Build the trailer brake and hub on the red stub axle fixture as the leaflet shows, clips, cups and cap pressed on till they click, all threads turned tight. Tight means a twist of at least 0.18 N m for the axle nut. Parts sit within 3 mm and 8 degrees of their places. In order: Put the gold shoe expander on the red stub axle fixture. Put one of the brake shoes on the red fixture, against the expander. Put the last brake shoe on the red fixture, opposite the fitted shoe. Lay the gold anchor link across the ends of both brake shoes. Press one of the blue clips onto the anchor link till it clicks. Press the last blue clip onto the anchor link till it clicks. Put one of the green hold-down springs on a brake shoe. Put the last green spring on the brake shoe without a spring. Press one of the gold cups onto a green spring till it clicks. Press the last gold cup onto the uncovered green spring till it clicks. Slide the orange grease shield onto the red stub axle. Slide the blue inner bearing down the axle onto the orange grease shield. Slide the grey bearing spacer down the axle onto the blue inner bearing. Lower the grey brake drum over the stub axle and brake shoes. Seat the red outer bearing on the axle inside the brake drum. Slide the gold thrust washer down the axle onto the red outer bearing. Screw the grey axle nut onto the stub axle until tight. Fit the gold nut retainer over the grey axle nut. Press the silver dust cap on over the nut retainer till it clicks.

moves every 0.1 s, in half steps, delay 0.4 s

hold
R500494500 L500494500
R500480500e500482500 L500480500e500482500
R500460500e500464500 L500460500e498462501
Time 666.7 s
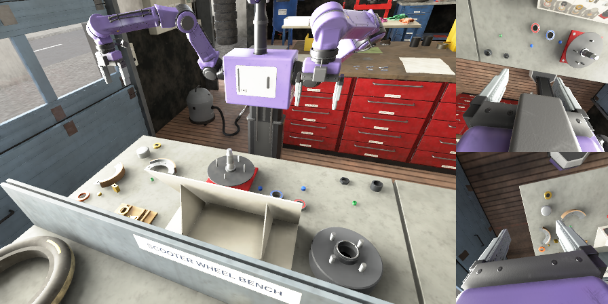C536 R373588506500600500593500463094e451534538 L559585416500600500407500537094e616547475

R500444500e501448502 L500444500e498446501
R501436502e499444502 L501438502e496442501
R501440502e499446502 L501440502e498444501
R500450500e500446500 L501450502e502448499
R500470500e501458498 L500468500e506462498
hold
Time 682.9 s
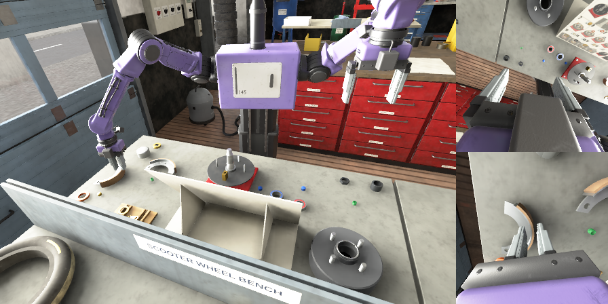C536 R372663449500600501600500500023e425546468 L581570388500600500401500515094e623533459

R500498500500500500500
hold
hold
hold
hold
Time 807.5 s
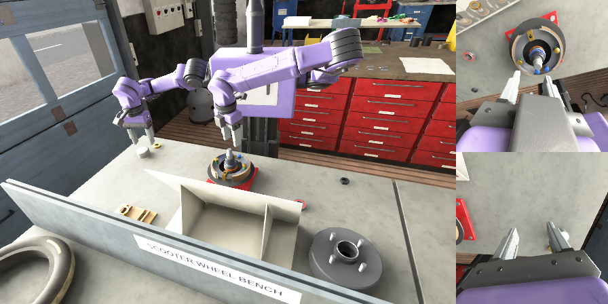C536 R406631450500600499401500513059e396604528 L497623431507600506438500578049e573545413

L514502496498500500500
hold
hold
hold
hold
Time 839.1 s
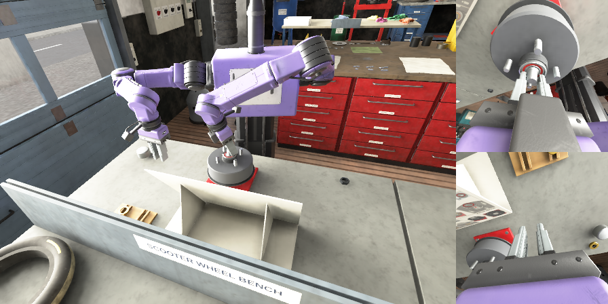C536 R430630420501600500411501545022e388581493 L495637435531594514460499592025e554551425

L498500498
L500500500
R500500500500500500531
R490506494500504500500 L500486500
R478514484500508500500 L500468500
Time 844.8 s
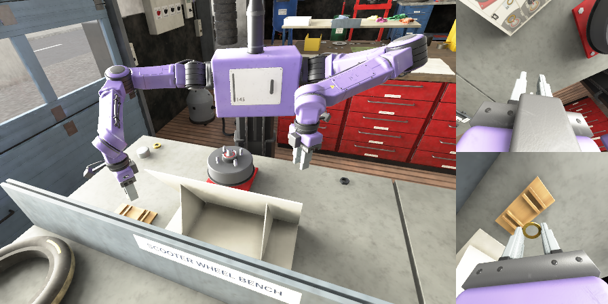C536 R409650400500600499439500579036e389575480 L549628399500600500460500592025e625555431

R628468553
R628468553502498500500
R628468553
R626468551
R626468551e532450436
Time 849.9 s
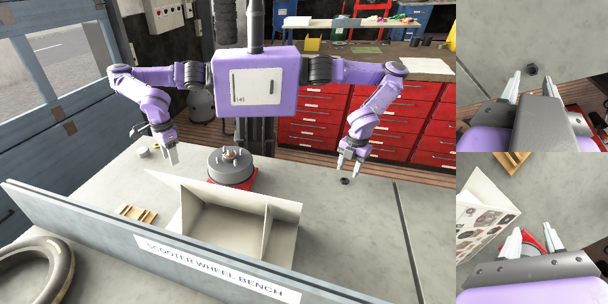C536 R437631418501600500437501578045e389575485 L602658420500600500435500576048e655591484

hold
hold
L500512502
L500528502
L502548502
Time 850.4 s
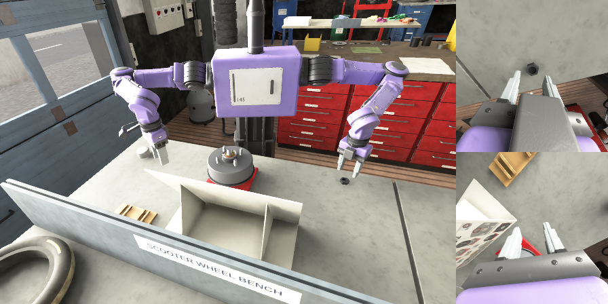C536 R431630419500600500437500578045e388580491 L602658420500600500435500576048e655591484

L502558500
L500554500
L500544502
L500528502
hold
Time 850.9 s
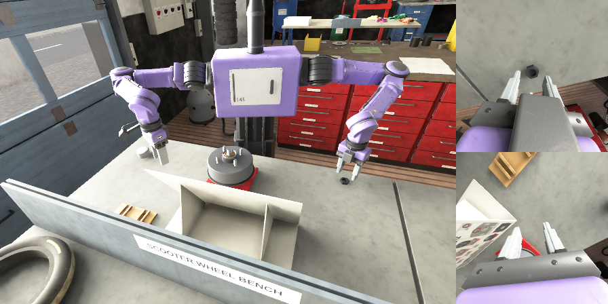C536 R431630419500600500437500578045e388579491 L602664420500600500435500576048e655590482

hold
L500500500500498500460
L500498500500498500460
L500498500500500500466
hold
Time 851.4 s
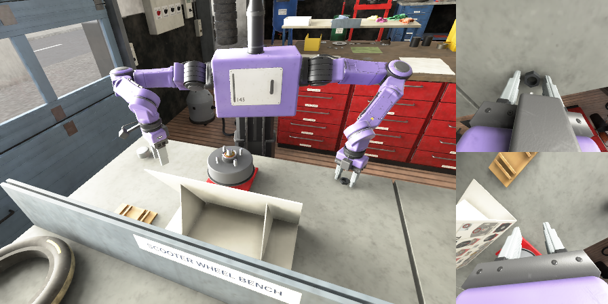C536 R431630419500600500437500578045e388579491 L602670420500600500435500576048e655589480

hold
hold
L498484498
L492468498500498500500
L464452492500486500500
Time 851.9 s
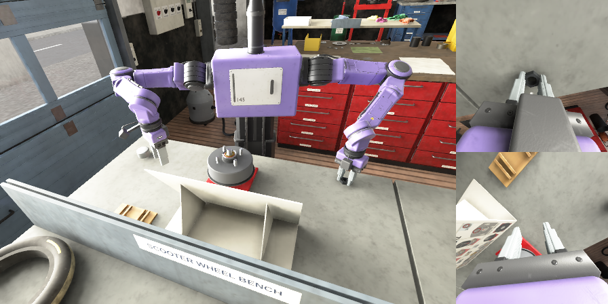C536 R431630419500600500437500578045e388579491 L602670420500600500435500576029e655589480

L432446486500474500500
L402446478500464500500
R498502498 L382450471500458500500
L372452473500458500500
L368452477500460502500
L368450489500462502500
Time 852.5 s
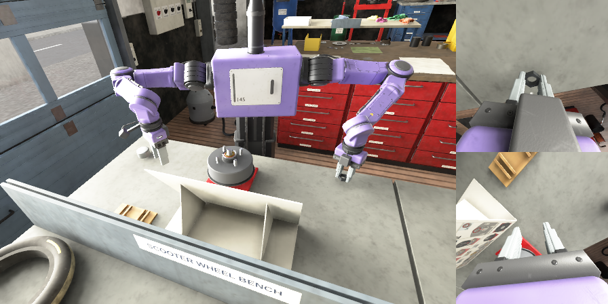C536 R431630419500600500437500578045e388579491 L598664419500600500430500572029e655587476

L368448497500460502500e405424388
L368448509500450502500e398428404
L368448517500440502500e394428419
L370448527500440502500e386430433
L370448533500444502500e382430447
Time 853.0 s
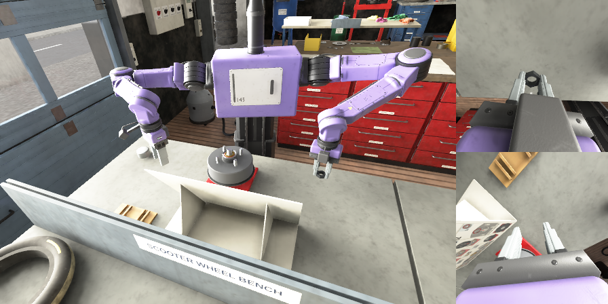C536 R431631419500600500437500578045e388579491 L572653414501600500413501549029e644568446

L372446535500450502500e380434459
L372448537500450502500e376438471
L372446535500452502500e376440485
L372448537500452504500e376444497
L372446535500452504500e378448507
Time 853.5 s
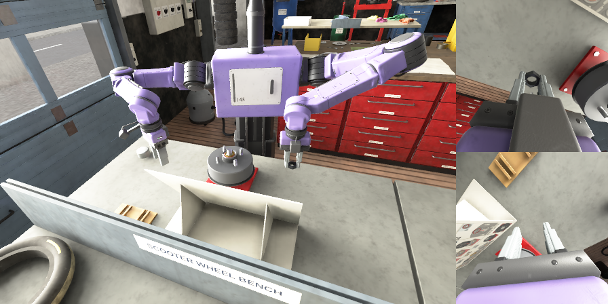C536 R431631419500600500437500578045e388579491 L543641419501600500400501509029e615550427

L372446537500452502500e380454515
L372446535500452502500e380462521
L374452535500452502500e386468529
L390476529500452502500e398480528
L414506524500454502500
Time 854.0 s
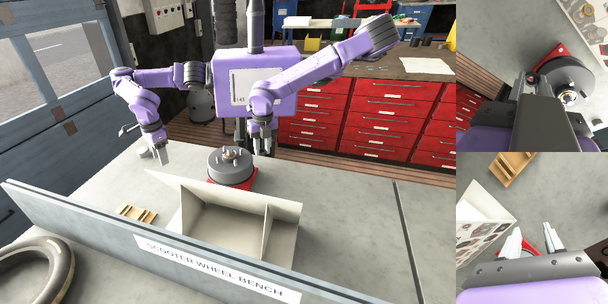C536 R431631419500600500437500578045e388579491 L519632426501600500403501477029e594540425

L448530514500466502500
L476538504500478504500
L494530498
L500516498500496502500
hold
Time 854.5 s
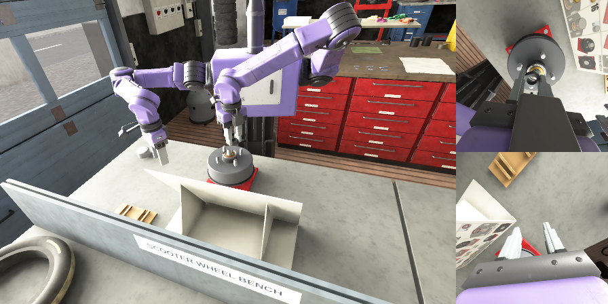C536 R430631419500600500437500578045e388579491 L495625433501600500416501446029e570534431

hold
hold
L500502500
L500506500
L500512500
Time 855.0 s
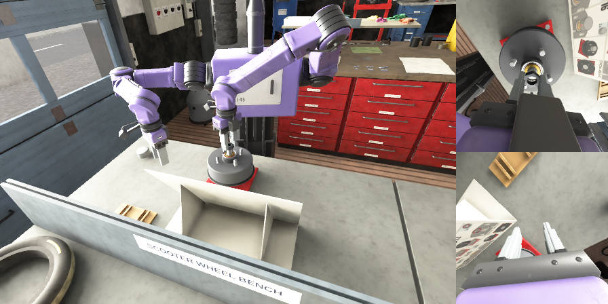C536 R431631419500600500437500578045e388579491 L492630433500600500422500438029e565535431

L500516502
L500518500
L500520500
L500520500
L500518500e496510492
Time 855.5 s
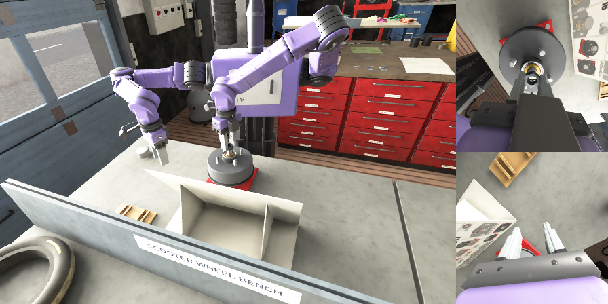C536 R431631419500600500437500578045e388579491 L492631433500600500422500438029e565535431

L500512500
hold
hold
hold
hold
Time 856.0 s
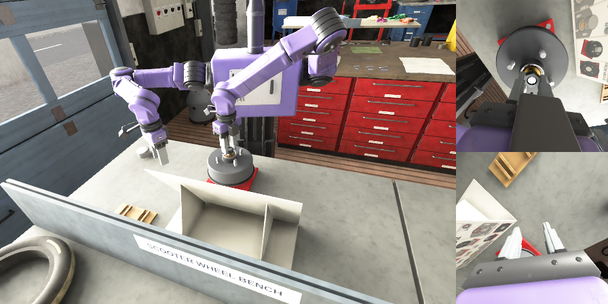C536 R431631419500600500437500578045e388579491 L491635433500600500422500438029e563536431

L500502502500528500500
L500502502500558500500e512526476
L502502502500598500500
L502502502500622500500e526556454
L502502502500640500500
L502502500502646500500e526570454
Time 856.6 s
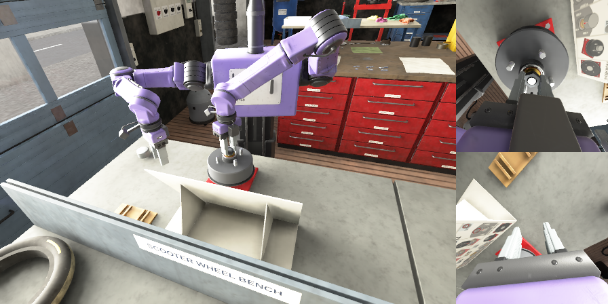C536 R431631419500600500437500578045e388579491 L491636433500600500418500443029e563537430

L502502500502648500500
L502502500502646500500e520572462
L502502498500646500500
L502502498500646500500e516574470
L502502498500648500500
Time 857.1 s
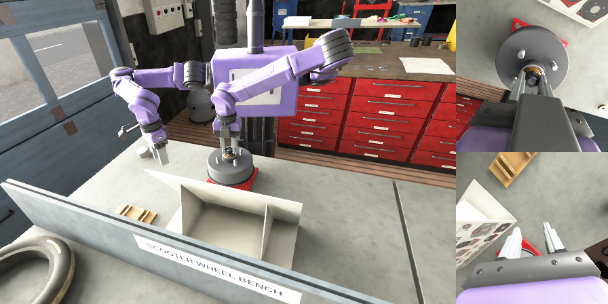C536 R431631419500600500437500578045e388579491 L492636433500600500404500529029e568547422

L502502498500646500500e512574478
L500502498500646500500
L500502498500646500500e506572486
L500502498500646500500
L500502498500646500500e504570492
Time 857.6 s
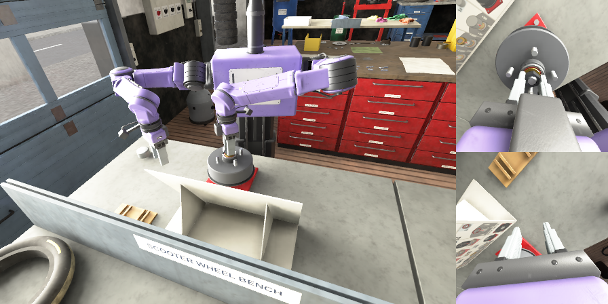C536 R431631419500600500437500578045e388579491 L492636433500600500478500598029e572561415

L498502498500646500500e500570494
L498502498500648500500
L498502498500648500500e494568502
L498502498500646500500
L498502498500646500500e496568506
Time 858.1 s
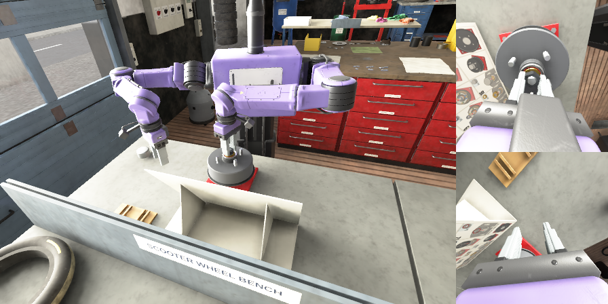C536 R431631419500600500437500578045e388579491 L492636433500600500573500568029e573575412

L498502500500646500500
L498502500500646500500e490568512
L498502500500646500500
L498502502500646500500e488570518
L498502502500646500500
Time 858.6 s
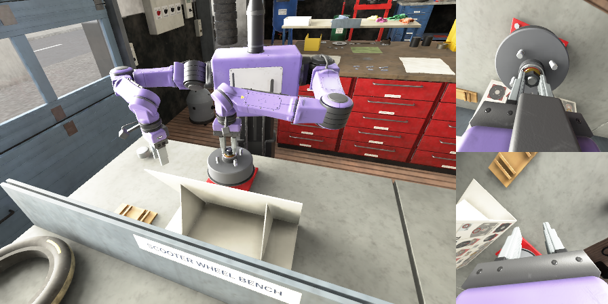C536 R431631419500600500437500578045e388579491 L492636433500600500591500459029e572591413

L498502502500646502500
L500502502500642502500e496534512
L500502502500626502500e498516506
L500502502500604500500
L500502502500566500500
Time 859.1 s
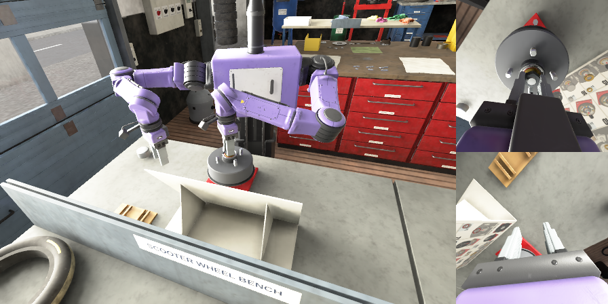C536 R431631419500600500437500578045e388579491 L491636433500600500520500402029e571601415

L500502502500534500500
hold
hold
hold
L500502500500500500512
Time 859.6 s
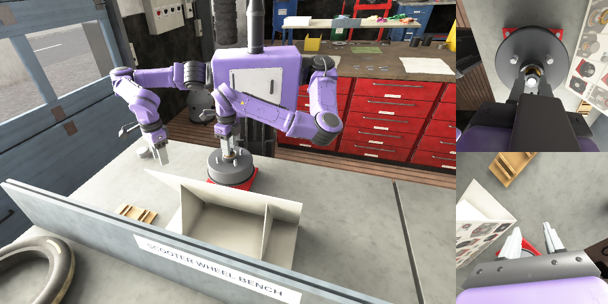C536 R431631419500600500437500578045e388579491 L491636433500600500446500416029e570606417

hold
hold
hold
L500500502500494500500
L500500500500470500500
L500500500500440500500
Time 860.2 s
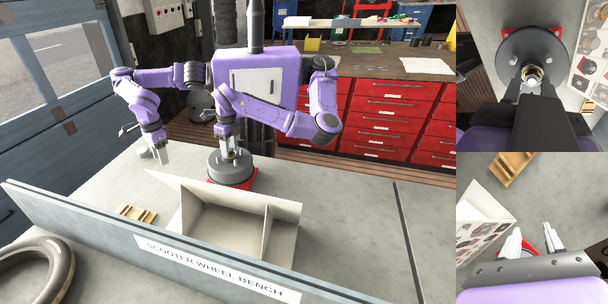C536 R431631419500600500437500578045e388579491 L491636433500600500444500417041e570606417

L500500498500402500500e510462486
L500498500500376502500
L502498500500360502500e512444484
L502498500500354500500e508442486
L502500500500352500500
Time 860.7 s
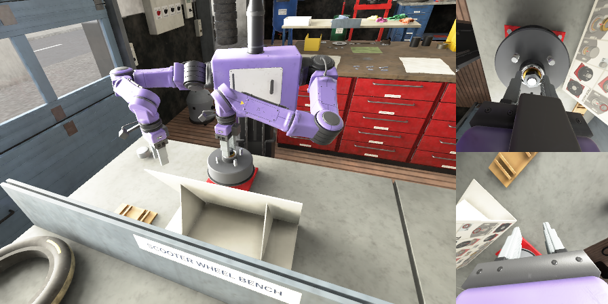C536 R431631419500600500437500578045e388579491 L491636433500600500461500408041e570605416

L500500500500352500500e504438490
L500500500500352500500
L500498500500352500500e502436494
L500498500500352500500
L500498500500352500500e502440500
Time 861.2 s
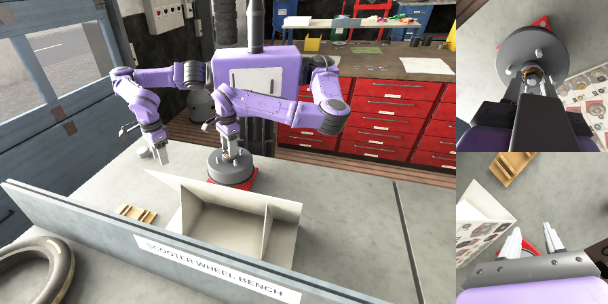C536 R431631419500600500437500578045e388579491 L491636433500600500558500418041e572593413

L500498500500352500500
L502500500500352500500e496440506
L502500500500352500500
L502500500500352500500e498440510
L500498500500352500500
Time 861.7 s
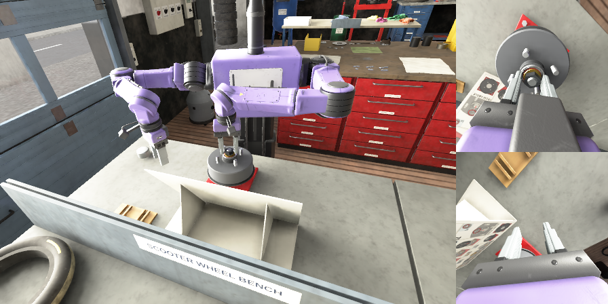C536 R431631419500600500437500578045e388580491 L491636433500600499599500511041e572579412

L500498500500352500500e492440516
L500498498500352500500
L500500500500352500500e490438522
L500500500500352500500
L500500500500352500500e486438530
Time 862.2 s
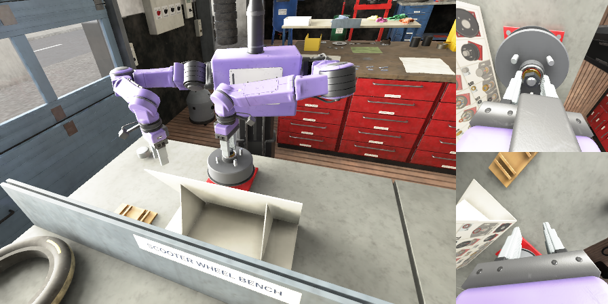C536 R431631419500600500437500578045e388579491 L491636433501600500527500596041e571563415

L502498500500352500500
L502498500500356500500e484440538
L502498500500372500500
L500500500500394500500e484458530
L500500500500432500500
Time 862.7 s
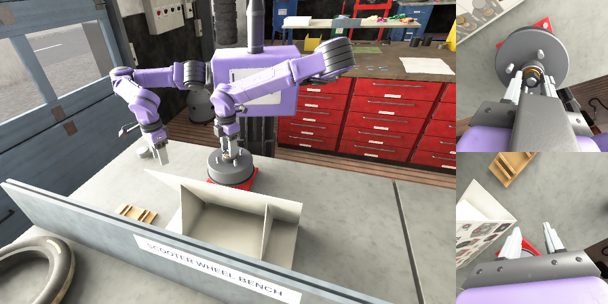C536 R431631419500600500437500578045e388579491 L491636433501600500436500577041e568551419

L500500498500466500460
hold
hold
hold
L500500500500506502500
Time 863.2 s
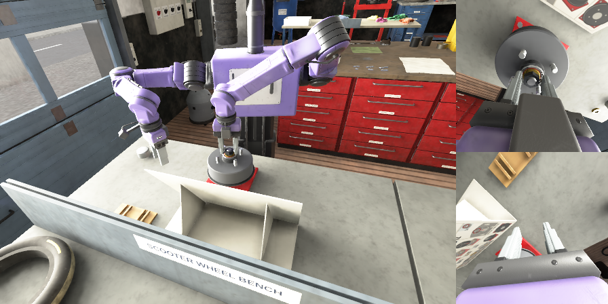C536 R431631419500600500437500578045e388579491 L491636433500600500400500509041e565541426

L500500500500530502500
L500500500500560502500e512526480
L500500500500596502500e518544468
L500500500500624502500e522558460
L500500500500640502500e522568458
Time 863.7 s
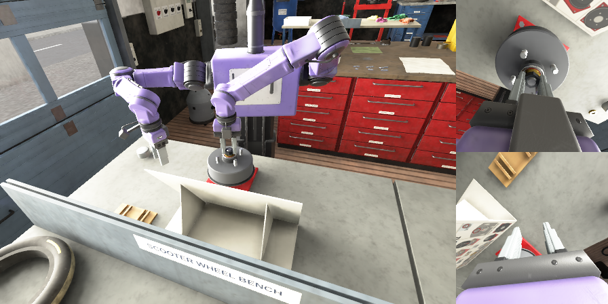C536 R431631419500600500437500578045e388579491 L492636433500600501400500508029e565540427

L500500500500646502500
L500500500500646500500e518570466
L500500500500646500500
L500500500502646500500e516572472
L500500500502648500500
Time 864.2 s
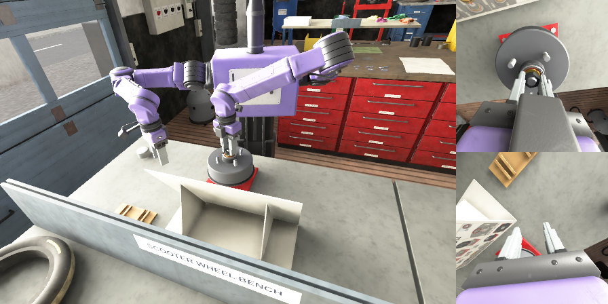C536 R431631419500600500437500578045e388579491 L492636433501600500442500581029e569552419

L500500498502648500500e512570480
L500500498502648500500e510570484
L500500498502646500500
L500500498500646500500e508570490
L500500498500648500500
